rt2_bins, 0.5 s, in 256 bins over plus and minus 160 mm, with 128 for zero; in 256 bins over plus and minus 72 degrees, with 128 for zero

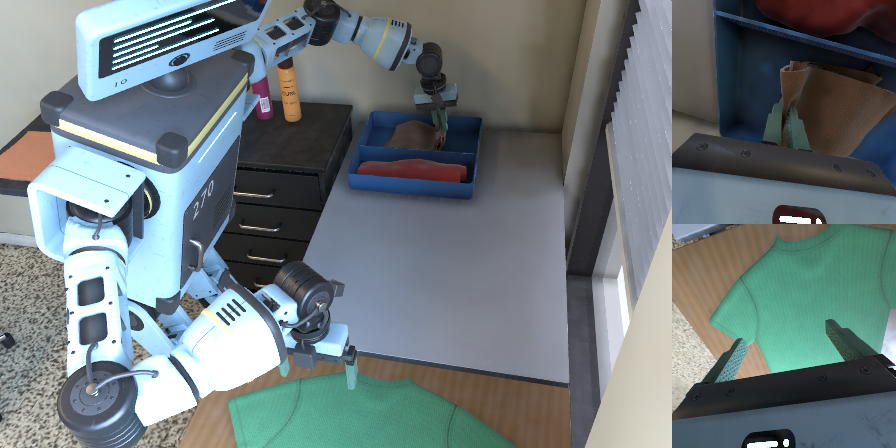R 399 -295 161, 0 -1 -100, 100 0 0, 110. L 471 631 77, 18 0 -98, -98 -4 -18, 8. Base. Camera 670 -860 1038, -26 71 -66, 96 27 -8

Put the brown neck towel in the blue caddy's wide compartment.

0 128 128 128 128 128 128 1 169 131 95 128 124 128 243 128 128 128
